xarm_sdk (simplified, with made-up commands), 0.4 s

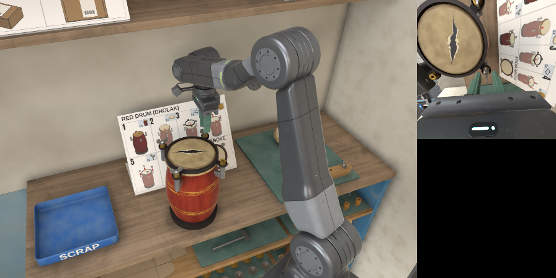R 578 -90 308, 0 0 -100, 93 -36 0, 25. Base. Camera -112 510 967, 59 -52 -62, -66 -75 0
arm.set_servo_cartesian([578.0, -89.6, 307.5, -179.8, 0.0, 69.2])
arm.set_gripper_position(194)
base.move(0.0, 0.0, 0.0)

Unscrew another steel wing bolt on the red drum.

arm.set_servo_cartesian([578.0, -89.7, 293.3, -179.7, 0.0, 69.2])
arm.set_gripper_position(1)
